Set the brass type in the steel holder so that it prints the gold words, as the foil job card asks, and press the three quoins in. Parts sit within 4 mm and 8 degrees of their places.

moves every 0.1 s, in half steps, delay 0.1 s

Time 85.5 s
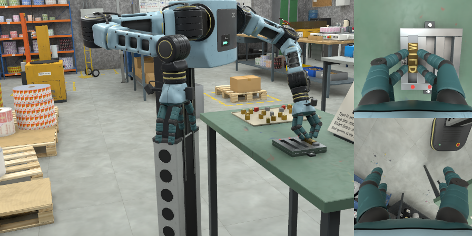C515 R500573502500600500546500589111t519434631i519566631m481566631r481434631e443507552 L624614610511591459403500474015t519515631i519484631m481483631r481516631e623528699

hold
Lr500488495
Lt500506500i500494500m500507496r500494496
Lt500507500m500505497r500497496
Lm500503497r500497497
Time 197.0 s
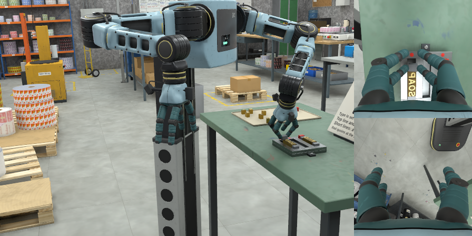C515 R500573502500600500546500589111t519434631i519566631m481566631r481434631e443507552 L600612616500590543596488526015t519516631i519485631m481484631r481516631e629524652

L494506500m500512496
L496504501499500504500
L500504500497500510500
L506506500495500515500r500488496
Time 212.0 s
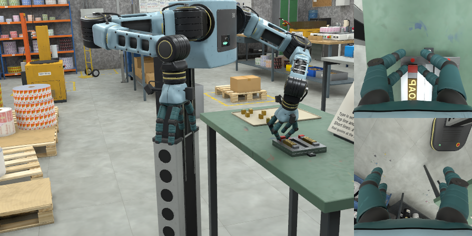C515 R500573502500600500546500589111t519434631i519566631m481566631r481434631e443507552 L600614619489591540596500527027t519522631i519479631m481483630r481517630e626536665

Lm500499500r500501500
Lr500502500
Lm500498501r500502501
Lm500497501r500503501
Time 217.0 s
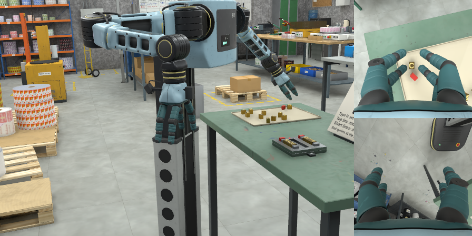C515 R500573502500600500546500589111t519434631i519566631m481566631r481434631e443507552 L649606761555584500502499400024t519520631i519480631m481480631r481520631e570506739

hold
hold
hold
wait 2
L501498496
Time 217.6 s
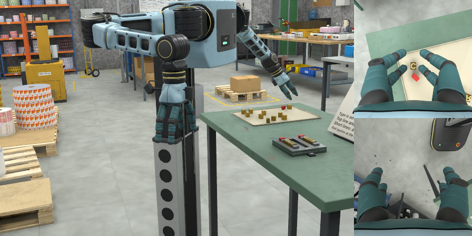C515 R500573502500600500546500589111t519434631i519566631m481566631r481434631e443507552 L650606762555584501502500400024t519520631i519480631m481480631r481520631e570506739

L502498494
hold
hold
hold
hold
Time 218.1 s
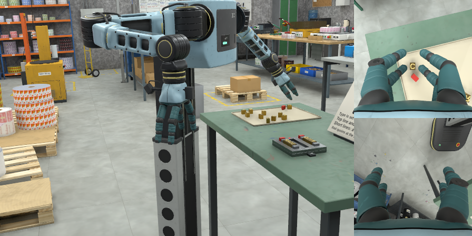C515 R500573502500600500546500589111t519434631i519566631m481566631r481434631e443507552 L650606761555584501502500400024t519520631i519480631m481480631r481520631e571506739

L503518499500498500500
L504538499
L504552499
L504552501e502554494
L504540501e485560493
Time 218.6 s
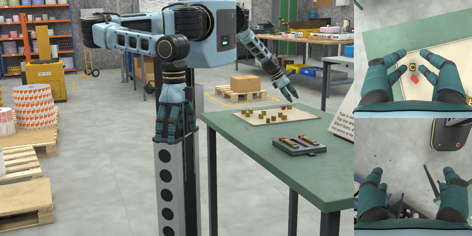C515 R500573502500600500546500589111t519434631i519566631m481566631r481434631e443507552 L650610761555584501502499400024t519520631i519480631m481480631r481520631e572509739

L500532500e471562491
L498520499502498501500e473550494
hold
hold
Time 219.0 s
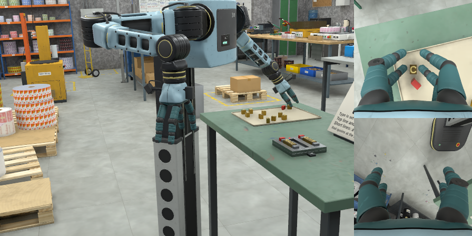C515 R500573502500600500546500589111t519434631i519566631m481566631r481434631e443507552 L651616762555584501502499400024t519520631i519480631m481480631r481520631e569519738

Lt500495500i500505500m500505500r500495500
L501500498
Lt500495500i500505500
Lt500499500i500501500m500501500r500499500
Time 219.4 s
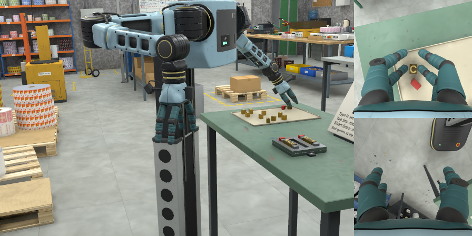C515 R500573502500600500546500589111t519434631i519566631m481566631r481434631e443507552 L650617761555584502503500400018t519517631i519483631m481483631r481517631e568520737

Lt500493498i500510497m500510497r500490497
Lt500487495i500519492m500519492r500481492
Lt500485492i500523488m500524488r500476488
Lt500505502i500494503m500501501r500500501
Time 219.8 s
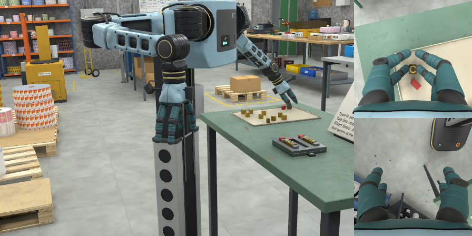C515 R500573502500600500546500589111t519434631i519566631m481566631r481434631e443507552 L650617761555584502503500400000t519509629i519492628m481486631r481513631e568520737

hold
hold
Lt500502501
Lr500498499
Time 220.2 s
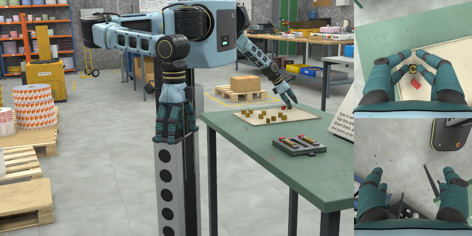C515 R500573502500600500546500589111t519434631i519566631m481566631r481434631e443507552 L650617761555584502503500400008t519513631i519488631m481485632r481515632e568520737

L501494498m500503499
L503490499500504500500r500497499
L503486499500518500500
L502488501500536500500m500504499
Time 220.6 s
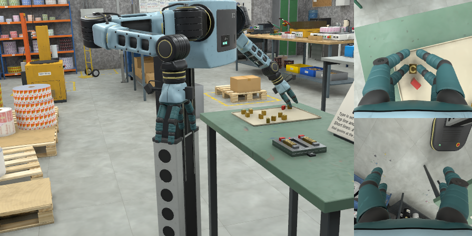C515 R500573502500600500546500589111t519434631i519566631m481566631r481434631e443507552 L650616761555584501502500400010t519513631i519487631m481485632r481515632e568520737

L500492500500560500500m500504498r500496499
L501496498500574500500
L501500496498572499500m500504498
L502504494499558497500e541550477
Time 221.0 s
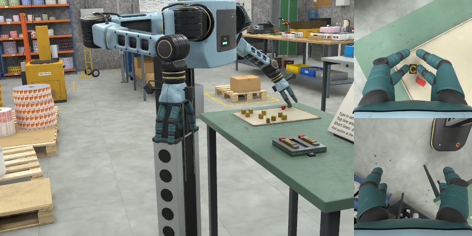C515 R500573502500600500546500589111t519434631i519566631m481566631r481434631e443507552 L650615761552584485472500404010t519513631i519487631m481486631r481515632e567527735

L502506494499536497500r500495499
L501508496500520500500m500504499e520530483
L499508497m500505499r500495498e508520488
Lm500505498r500495498e502516492
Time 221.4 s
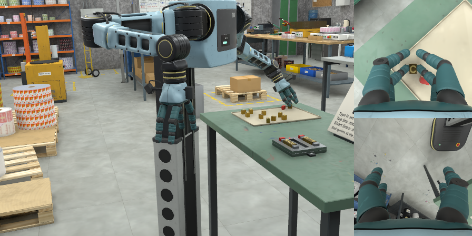C515 R500573502500600500546500589111t519434631i519566631m481566631r481434631e443507552 L651616761549583474453500412010t519513631i519487631m481486631r481515632e572534732

hold
Lr500494498
Lm500506498
hold
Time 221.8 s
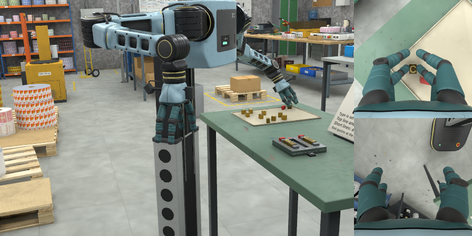C515 R500573502500600500546500589111t519434631i519566631m481566631r481434631e443507552 L651617761548584474452500412010t519513631i519487631m481486631r481514632e572536731

Lr500494497
hold
Lt500507500i500493500m500499499r500501498
Lm500498499r500502498
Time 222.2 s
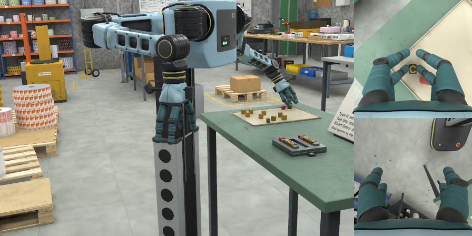C515 R500573502500600500546500589111t519434631i519566631m481566631r481434631e443507552 L651617761548584474452500412011t519514631i519486631m481486631r481514631e572536731

Lm500497499r500503499
Lm500497499r500503499
Lm500496500r500504501
Lm500497501
hold
Lr500501501
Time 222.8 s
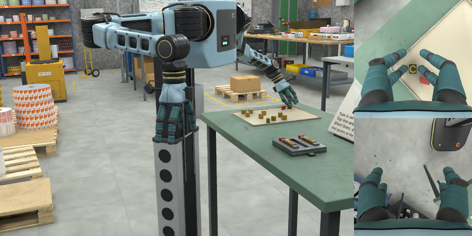C515 R500573502500600500546500589111t519434631i519566631m481566631r481434631e443507552 L651617761548584474452500412024t519520631i519480631m481481630r481519630e572536731

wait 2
L501490498
L501478498
L501462498e477490505
L499452497500494500500t500502500i500498500m500498500r500502500
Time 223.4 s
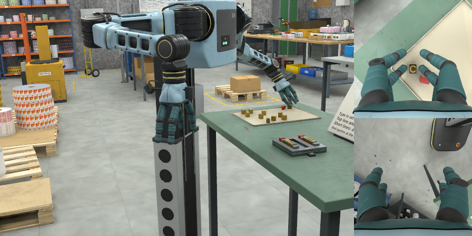C515 R500573502500600500546500589111t519434631i519566631m481566631r481434631e443507552 L651615761548584474452500412024t519520631i519480631m481480631r481520631e572535732

L500458500501468503500
L499472502503438505500t500502500m500498500r500502500
L501484504502414507500
L501488504501402509500
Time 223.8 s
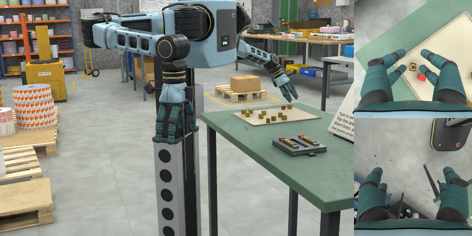C515 R500573502500600500546500589111t519434631i519566631m481566631r481434631e443507552 L651609761550585484470500405028t519522631i519478631m481478631r481522631e565532734

L501490503500398508500e503418524
L502492501498396506500
L502494501496396505500
L501494503496394505500
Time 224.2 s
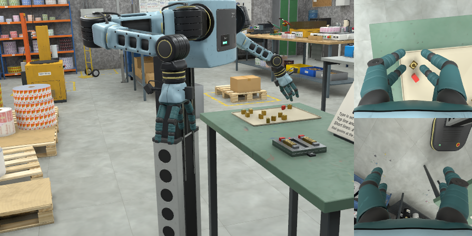C515 R500573502500600500546500589111t519434631i519566631m481566631r481434631e443507552 L650608763547588508517500401029t519523631i519478631m481478631r481522631e563520737

L498492506496394505500
L497490510496396505500e528514496
L497490510497408503500e531518495
L496490507497424503500e526514496
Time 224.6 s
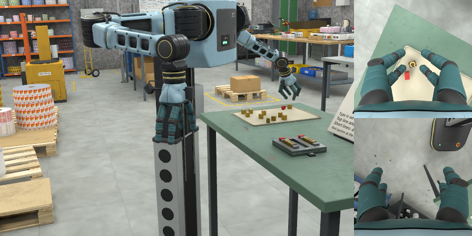C515 R500573502500600500546500589111t519434631i519566631m481566631r481434631e443506552 L650607764534590529566499425029t519523631i519478631m481478631r481522631e568518738

L497494503497450503500
L497496501
hold
L498498499500496500500
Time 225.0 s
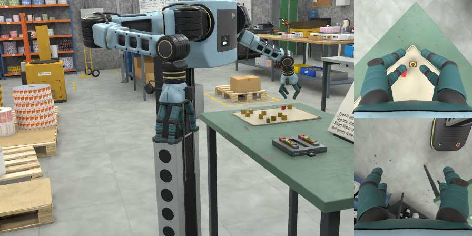C515 R500573502500600500546500589111t519434631i519566631m481566631r481434631e443507552 L649606765521591536587499451029t519523631i519478631m481478631r481522631e571520737

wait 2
L501500498
hold
Le489524495
L500498500e476548488
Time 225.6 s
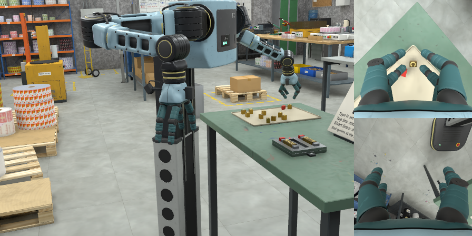C515 R500573502500600500546500589111t519434631i519566631m481566631r481434631e443507552 L649606765521591537588499452029t519523631i519478631m481478631r481522631e571520737

Le471570480
Le470580474
Le475584467
Le479586460
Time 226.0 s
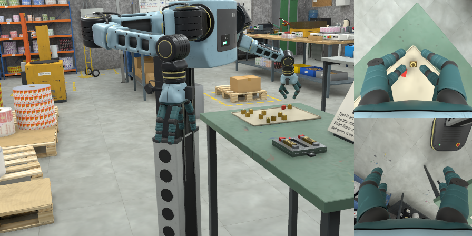C515 R500573502500600500546500589111t519434631i519566631m481566631r481434631e443507552 L649606765521591537588499452029t519523631i519478631m481478631r481522631e568528735

L501510498e491574462
L503530499502502501500e503554470
L504546499
L503554499
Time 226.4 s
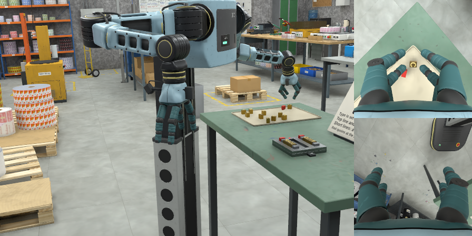C515 R500573502500600500546500589111t519434631i519566631m481566631r481434631e443507552 L649607765521591536588499452029t519523631i519478631m481478631r481522631e565540729

L503548499
L500538500
L501526498500500500500
hold
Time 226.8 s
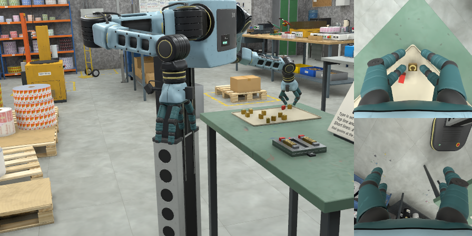C515 R500573502500600500546500589111t519434631i519566631m481566631r481434631e443507552 L650615765521591537587500451029t519523631i519478631m481478631r481522631e568543727

hold
hold
L500500500t500495500i500506500m500505500r500495500
hold
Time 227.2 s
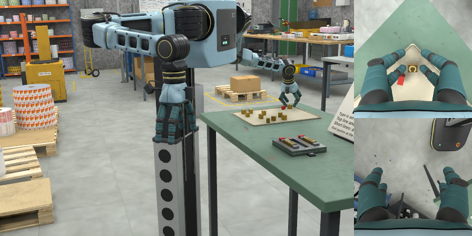C515 R500573502500600500546500589111t519434631i519566631m481566631r481434631e443507552 L650617765520591537587500452029t519523631i519478631m481478631r481522631e568544727

Lt500495500m500505500r500495500
Lt500497499i500506498m500505498r500495498
Lt500490496i500516493m500515494r500485494
Lt500485493i500523488m500524489r500476489
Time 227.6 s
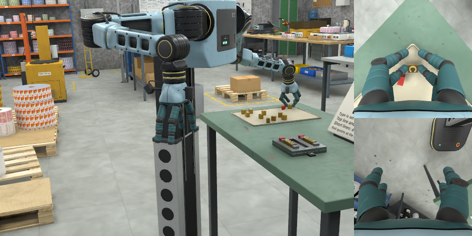C515 R500573502500600500546500589111t519434631i519566631m481566631r481434631e443507552 L650617765520591537587500452014t519516631i519486631m481483631r481517631e568544727

Li500519491
Lt500495498i500508496m500520491r500480491
Lt500507504i500487506m500500501r500500501
Lt500508504
Lt500506503m500501501
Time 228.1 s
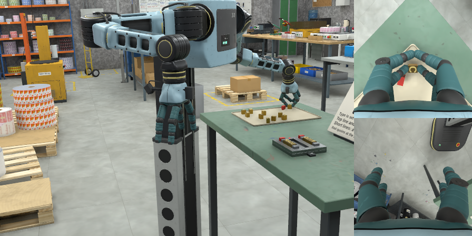C515 R500573502500600500546500589111t519434631i519566631m481566631r481434631e443507552 L650617765520591537587500452000t519509627i519497626m481484630r481516630e568544727

hold
Lm500503500r500498500
L500494500r500497500
L500482500m500503499
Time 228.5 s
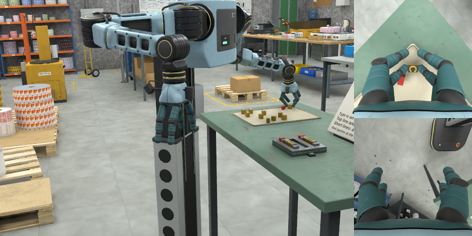C515 R500573502500600500546500589111t519434631i519566631m481566631r481434631e443507552 L650617765520591537587500452015t519516631i519484631m481483632r481518632e568544727

L500466500r500496499
L501448498m500504499
L496444472502510501500
L494448425502530501500m500504499r500495499
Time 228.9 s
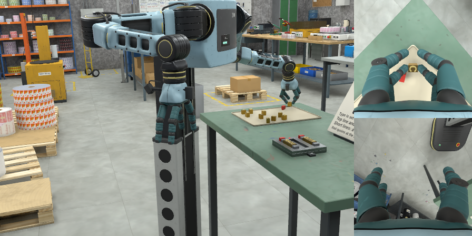C515 R500573502500600500546500589111t519434631i519566631m481566631r481434631e443507552 L650612765521591537587500451015t519516631i519484631m481483632r481517632e567542728

L489460381501550503500m500504498r500495498
L485472353501562503500m500505498e448464517
L483480340501566503500r500495498e459454523
L480488335501568503500r500495498e477440528
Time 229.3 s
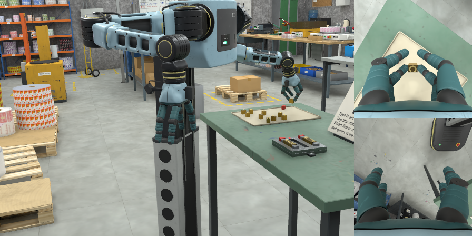C515 R500573502500600500546500589111t519434631i519566631m481566631r481434631e443507552 L649605748529590532573502431015t519516631i519484631m481483632r481517632e560539729

L479492332501570503500
L477494332501570504500m500506498
L477494332501570503500r500494498
L477494333501570503500
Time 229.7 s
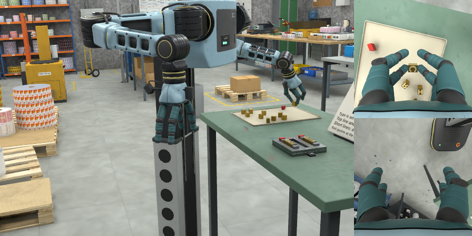C515 R500573502500600500546500589111t519434631i519566631m481566631r481434631e443507552 L646604722538590522543504410015t519516631i519484631m481483632r481517631e556531733

L477496333501568503500e548460519
L474496335502568501500e593428525
L472498334502570501500m500507498e630410520
L466500332501570503500m500507497r500493497e654412502
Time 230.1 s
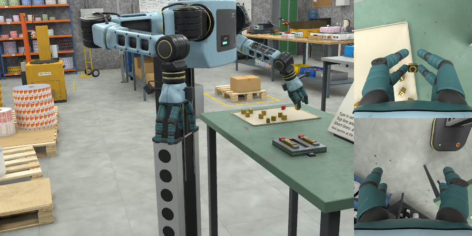C515 R500573502500600500546500589111t519434631i519566631m481566631r481434631e443507552 L643602697543590510508507401015t519516631i519484631m481483632r481517631e563525736

L464502334501570503500e666426478
L462502333501570503500m500507497e671442455
L459502334502570501500e665460434
L458504334502570501500e649484419
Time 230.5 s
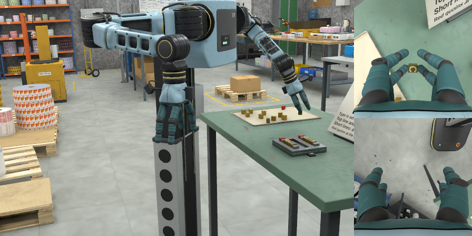C515 R500573502500600500546500589111t519434631i519566631m481566631r481434631e443507552 L639602674544590497476508403015t519516631i519484631m481483631r481517631e588513735

L457504336500570500500m500508498r500492498e625510413
L455504335500568500500e605534411
L451504334500568500500e587552410
L451504336500568500500e579554401
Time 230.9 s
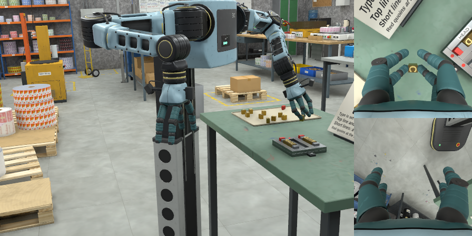C515 R500573502500600500546500589111t519434631i519566631m481566631r481434631e443507552 L632603646540590481439511422015t519516631i519484631m481484631r481517631e610512722

L450506338500570500500m500508497e574546391
L450506338501570498500r500491497e572536378
L451506340501568498500m500509497e564528369
L451508340499564497500e553526364
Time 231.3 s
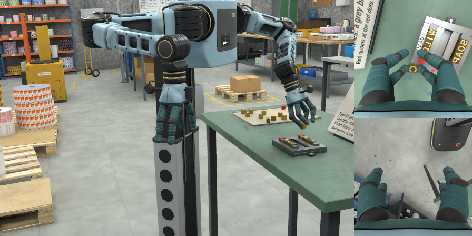C515 R500573502500600500546500589111t519434631i519566631m481566631r481434631e443507552 L624604620531590469415512449015t519516631i519484631m481484631r481517631e622519706

L455510354499552497500e538524363
L462514375
L474514410
L484510449r500490497
